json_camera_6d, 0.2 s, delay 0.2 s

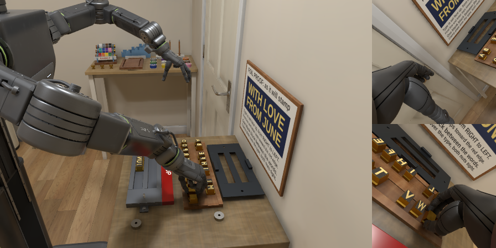R 18 188 760, 0 88 47, 100 -5 8, 15, tips 12 25 104, 20 52 105, 5 53 105, -8 33 53, -18 33 48. L -42 -182 1071, 0 88 47, -99 -8 14, 81, tips 13 10 103, 18 -89 104, 3 -90 105, -11 -90 102, -24 -88 86. Base. Camera 555, 0 -88 -47
{"right": {"position": [0.018, 0.188, 0.760], "rotation": [-0.095, -0.464, 0.881, 0.995, -0.046, 0.083], "gripper": 0.015, "thumb": [0.012, 0.025, 0.104], "index": [0.020, 0.052, 0.105], "middle": [0.005, 0.053, 0.105], "ring": [-0.008, 0.033, 0.053], "little": [-0.018, 0.033, 0.048]}, "left": {"position": [-0.042, -0.182, 1.071], "rotation": [-0.158, 0.460, -0.874, -0.987, -0.076, 0.138], "gripper": 0.081, "thumb": [0.013, 0.010, 0.103], "index": [0.018, -0.089, 0.104], "middle": [0.003, -0.090, 0.105], "ring": [-0.011, -0.090, 0.102], "little": [-0.024, -0.088, 0.086]}, "base": [0.000, 0.000, 0.000]}

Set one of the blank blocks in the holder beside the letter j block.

{"right": {"position": [0.018, 0.185, 0.758], "rotation": [-0.094, -0.464, 0.881, 0.996, -0.044, 0.083], "gripper": 0.000, "thumb": [0.014, 0.046, 0.097], "index": [0.018, 0.042, 0.101], "middle": [0.005, 0.041, 0.100], "ring": [-0.008, 0.033, 0.051], "little": [-0.017, 0.034, 0.046]}, "left": {"position": [-0.042, -0.182, 1.071], "rotation": [-0.158, 0.461, -0.873, -0.987, -0.076, 0.138], "gripper": 0.081, "thumb": [0.013, 0.010, 0.103], "index": [0.018, -0.089, 0.104], "middle": [0.003, -0.090, 0.105], "ring": [-0.011, -0.090, 0.102], "little": [-0.024, -0.088, 0.086]}, "base": [0.000, 0.000, 0.000]}
